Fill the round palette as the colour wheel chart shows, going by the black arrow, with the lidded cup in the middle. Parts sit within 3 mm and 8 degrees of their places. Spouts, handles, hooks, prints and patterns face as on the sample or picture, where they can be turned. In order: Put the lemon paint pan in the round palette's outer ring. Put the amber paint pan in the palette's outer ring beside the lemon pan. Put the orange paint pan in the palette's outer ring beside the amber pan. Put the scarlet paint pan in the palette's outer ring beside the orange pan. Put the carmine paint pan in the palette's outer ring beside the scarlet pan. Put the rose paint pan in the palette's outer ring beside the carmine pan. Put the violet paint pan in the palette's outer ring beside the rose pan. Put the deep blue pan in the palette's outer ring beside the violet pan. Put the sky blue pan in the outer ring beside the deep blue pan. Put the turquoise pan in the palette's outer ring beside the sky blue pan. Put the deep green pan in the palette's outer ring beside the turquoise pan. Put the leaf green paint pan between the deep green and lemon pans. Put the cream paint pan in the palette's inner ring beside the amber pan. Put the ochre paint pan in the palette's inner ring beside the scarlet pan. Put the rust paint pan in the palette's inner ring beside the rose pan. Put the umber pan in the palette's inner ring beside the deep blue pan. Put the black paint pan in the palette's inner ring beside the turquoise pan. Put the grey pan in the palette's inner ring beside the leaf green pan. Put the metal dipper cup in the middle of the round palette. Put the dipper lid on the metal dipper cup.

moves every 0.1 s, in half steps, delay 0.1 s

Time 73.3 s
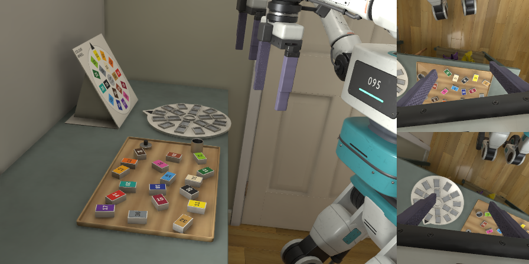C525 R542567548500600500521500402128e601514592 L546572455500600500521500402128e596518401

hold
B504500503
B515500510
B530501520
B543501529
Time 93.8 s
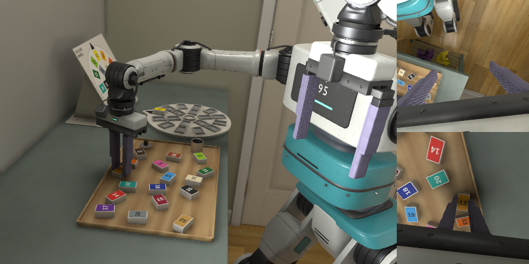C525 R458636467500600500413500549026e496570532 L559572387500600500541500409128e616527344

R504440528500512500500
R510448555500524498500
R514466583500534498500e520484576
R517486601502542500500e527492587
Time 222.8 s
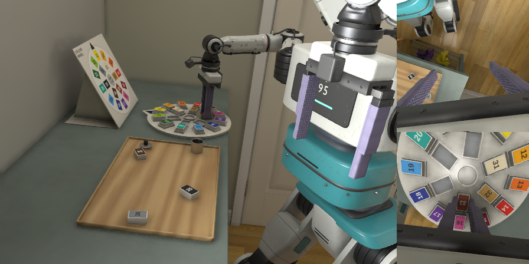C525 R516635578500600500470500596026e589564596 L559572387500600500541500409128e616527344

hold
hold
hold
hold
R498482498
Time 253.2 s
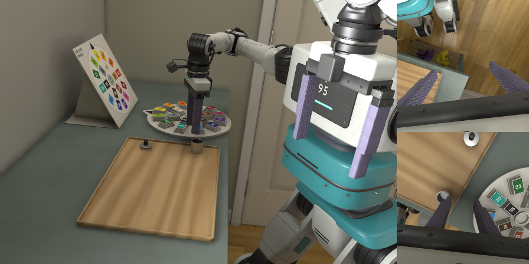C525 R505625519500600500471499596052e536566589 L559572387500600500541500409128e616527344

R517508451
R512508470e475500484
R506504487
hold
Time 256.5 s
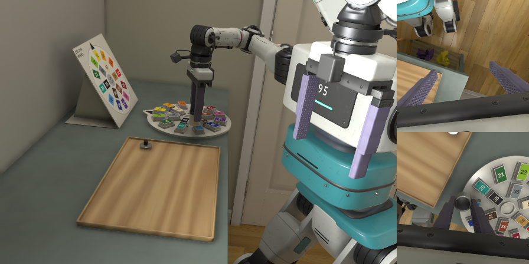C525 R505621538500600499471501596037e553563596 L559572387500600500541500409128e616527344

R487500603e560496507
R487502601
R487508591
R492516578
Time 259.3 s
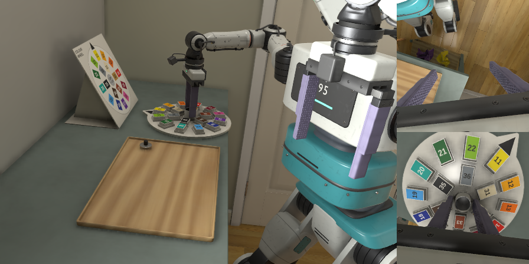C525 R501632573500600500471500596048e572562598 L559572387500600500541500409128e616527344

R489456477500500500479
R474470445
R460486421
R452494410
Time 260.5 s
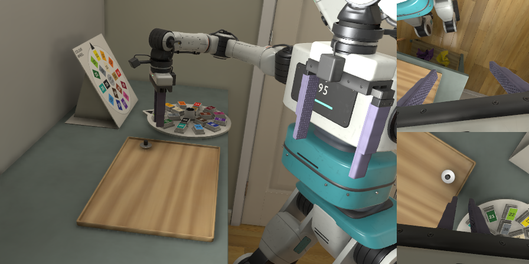C525 R475624523501600500471500596027e525568582 L559572387500600500541500409128e616527344

R466512434e452504453
R477518457
R489518479
R495510495
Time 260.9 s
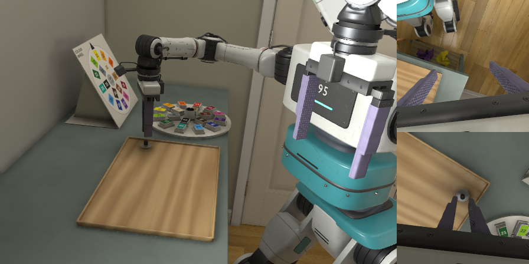C525 R469628511501600500471500596027e513570571 L559572387500600500541500409128e616527344

hold
R500500500
hold
R500510500
R500528502
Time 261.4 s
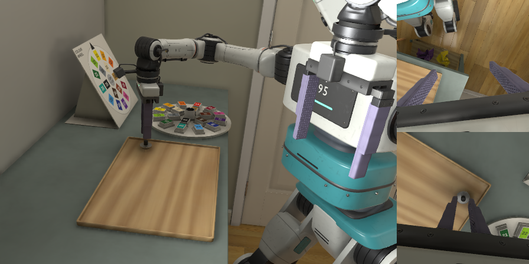C525 R468628510500600500471500596027e513570570 L559572387500600500541500409128e616527344

R503536504
R502532502
R500520500
hold
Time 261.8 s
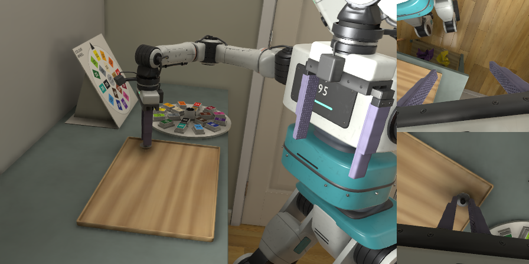C525 R469635511500600500471500596027e513572571 L559572387500600500541500409128e616527344

hold
R500500500500500500480
hold
hold
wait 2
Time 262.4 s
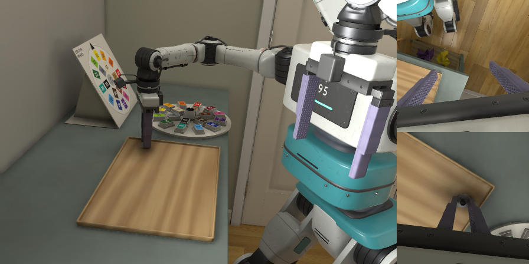C525 R469636511500600500471500596027e513572571 L559572387500600500541500409128e616527344

hold
hold
hold
R500474500
R500448502
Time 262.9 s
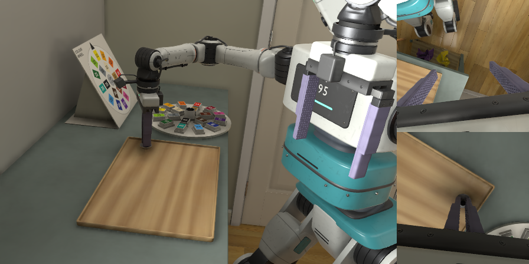C525 R469635511500600500471500596012e513572571 L559572387500600500541500409128e616527344

R506430511
R514424524
R526434549
R537454573
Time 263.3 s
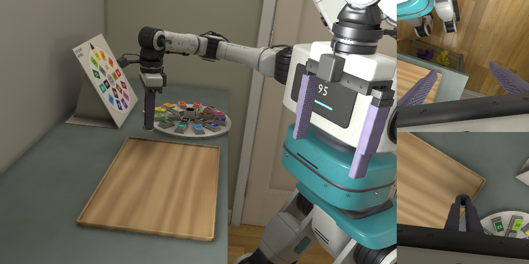C525 R471620515500600500471500596012e515569572 L559572387500600500541500409128e616527344

R543476587
R548492592
R549500594
R548500592
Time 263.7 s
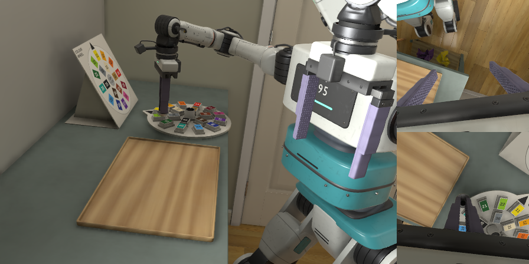C525 R481615534500600500471500596012e529567585 L559572387500600500541500409128e616527344

R548500592
R548500592
R548500592e591498529
R546502592
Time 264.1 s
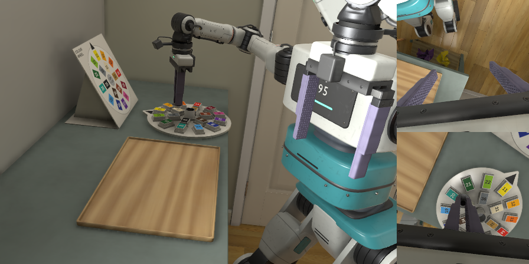C525 R491615554500600500471500596012e550564595 L559572387500600500541500409128e616527344

R543510585
R537518571
R525522547
R514526526
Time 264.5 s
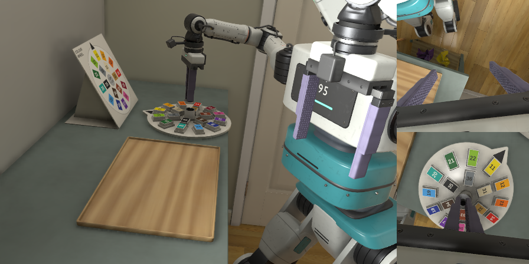C525 R500618571500600500471500596012e568564598 L559572387500600500541500409128e616527344

R504516512
hold
R500500500
hold
R500502500
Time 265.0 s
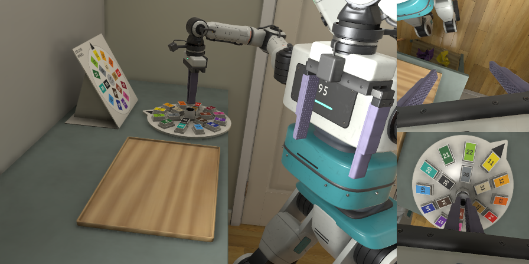C525 R501621574500600500471500596012e571563598 L559572387500600500541500409128e616527344

R500512500
R500520500
R500520500
R500516500
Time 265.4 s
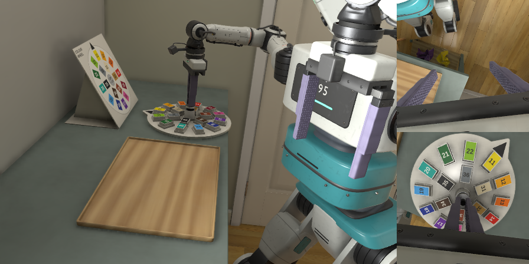C525 R501624574500600500471500596012e572563598 L559572387500600500541500409128e616527344

R500514500
R500514500
R500514500e504508501
R500516500
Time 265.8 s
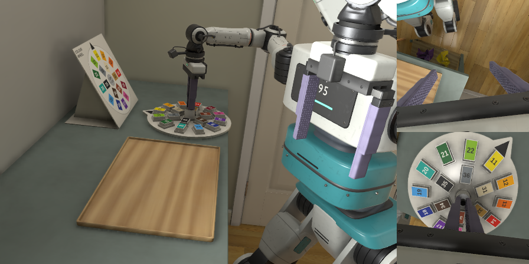C525 R501627573500600500471500596012e572563598 L559572387500600500541500409128e616527344

hold
hold
R500508500
R500500500
R500496500
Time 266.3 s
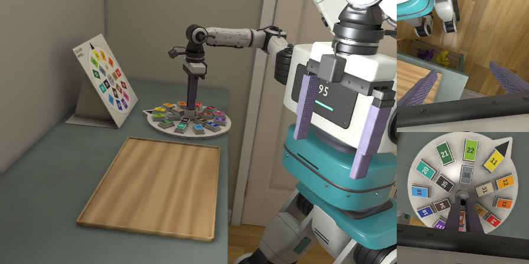C525 R501627573500600500471500596012e572564598 L559572387500600500541500409128e616527344

R500492500
hold
hold
hold
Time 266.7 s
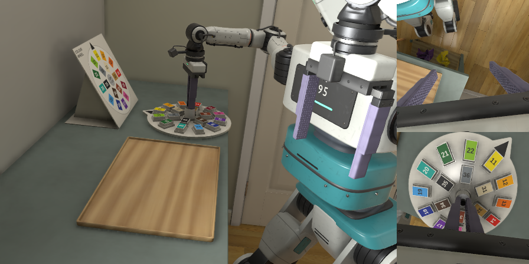C525 R501626573500600500471500596012e572564598 L559572387500600500541500409128e616527344

R500504500
R500508500500500500517
R500506502
hold
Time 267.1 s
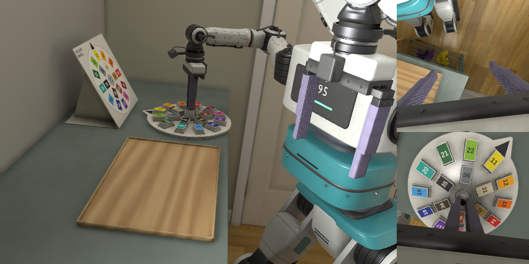C525 R501627573500600500471500596012e572563598 L559572387500600500541500409128e616527344

R500502500
R500496500
R500470500
R500440500
